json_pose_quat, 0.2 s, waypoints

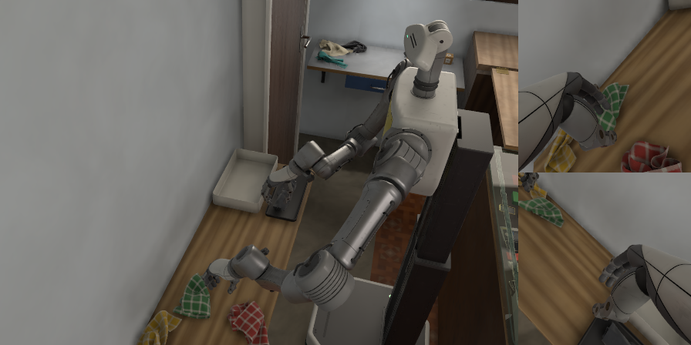R 455 18 150, -1 8 -100, 96 29 1, 40, tips 14 23 134, 25 78 135, 7 79 136, -11 79 131. L 529 409 115, 2 6 -100, -97 26 -1, 39, tips 14 -23 134, 25 -79 135, 7 -79 135, -12 -79 131. Base. Camera 178 1222 1371, 21 -72 -66, -96 -29 1
{"right": {"position": [0.455, 0.018, 0.150], "rotation": [0.029, -0.596, -0.802, -0.027], "gripper": 0.040, "thumb": [0.014, 0.023, 0.134], "index": [0.025, 0.078, 0.135], "middle": [0.007, 0.079, 0.136], "ring": [-0.011, 0.079, 0.131]}, "left": {"position": [0.529, 0.409, 0.115], "rotation": [0.025, -0.607, 0.794, 0.016], "gripper": 0.039, "thumb": [0.014, -0.023, 0.134], "index": [0.025, -0.079, 0.135], "middle": [0.007, -0.079, 0.135], "ring": [-0.012, -0.079, 0.131]}, "base": [0.000, 0.000, 0.000]}

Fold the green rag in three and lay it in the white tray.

{"right": {"position": [0.462, 0.056, 0.148], "rotation": [0.034, -0.567, -0.822, -0.045], "index": [0.024, 0.078, 0.136], "ring": [-0.011, 0.080, 0.131]}, "left": {"position": [0.560, 0.430, 0.111], "rotation": [0.029, -0.662, 0.749, 0.003], "middle": [0.006, -0.078, 0.135]}}
